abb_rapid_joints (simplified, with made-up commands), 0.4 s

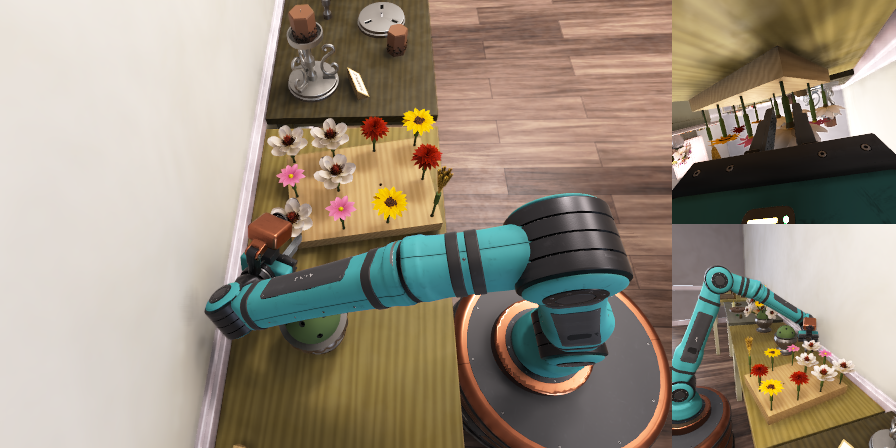R joints -13 19 102 -57 96 128, 736 -35 88, -16 -90 -40, 98 -18 0, 24. Base. Camera 484 285 888, 18 -42 -89, -97 -22 -9
MoveAbsJ [-13.1,18.9,102.3,-57.5,95.7,128.2], v10, fine, tool0;
g_MoveTo 23.8;
Set_base [0.0,0.0,0.0];

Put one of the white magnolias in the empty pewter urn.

MoveAbsJ [-11.3,18.8,103.6,-58.4,93.8,128.4], v60, fine, tool0;
Set_base [0.1,-0.2,0.0];
